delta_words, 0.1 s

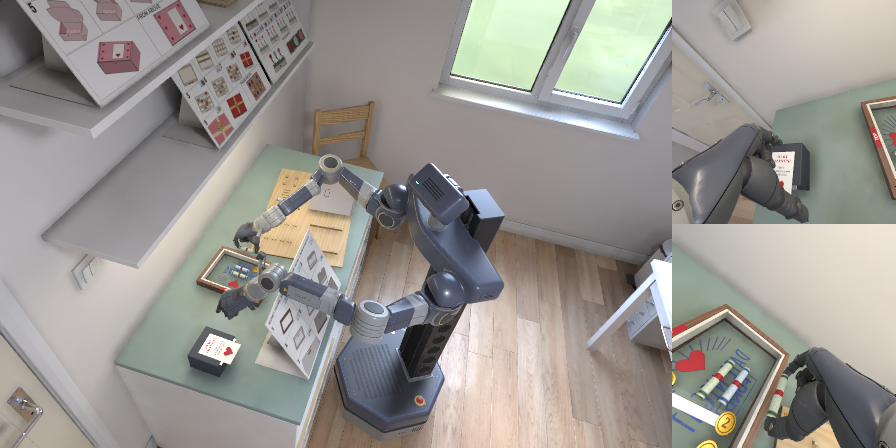R -230 1350 1183, 0 100 0, -95 0 30, 42, tips 15 7 124, 15 83 125, 7 45 62, -10 43 56, -22 41 51. L -207 1220 810, -4 99 13, 98 2 17, 64, tips 15 7 125, 15 -101 125, 6 -44 74, -9 -40 66, -21 -40 60. Base. Camera 1422, 7 70 71, 100 -9 0

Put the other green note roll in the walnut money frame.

R left 15 down 3 near 48 cw 1 close 15t500512500i501487499m500500500r500500500l500500500 L right 0 close 1t501500500i500500500m500500500l500500500 B500500500
